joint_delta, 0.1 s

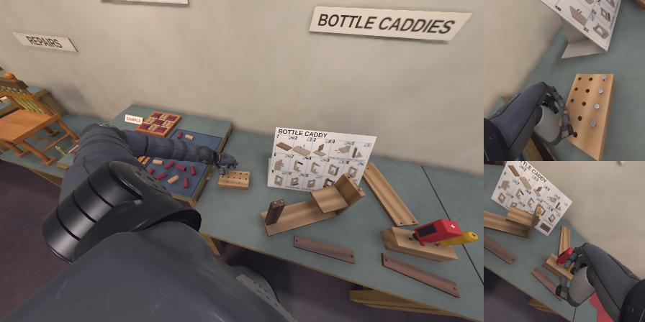R joints 52 88 -53 116 89 -52 -1, 468 -361 314, 0 1 -100, 88 48 1, 7, tips 18 31 106, 18 63 108, 7 44 74, -10 40 66, -21 39 59. L joints 18 75 -59 97 40 -19 37, 441 414 39, 0 -1 -100, -98 19 0, 7, tips 18 -31 106, 18 -62 108, 6 -43 74, -10 -40 66, -22 -39 59. Torso joints 819. Base. Head 40 51. Camera 108 49 725, 48 41 -77, 64 -77 0

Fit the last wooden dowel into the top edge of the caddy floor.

Rt500500500i500499500m499500500r500500500l500500500 L495489501488491505501501t500500500i500500500m500500500r500500500l500500500 E499500
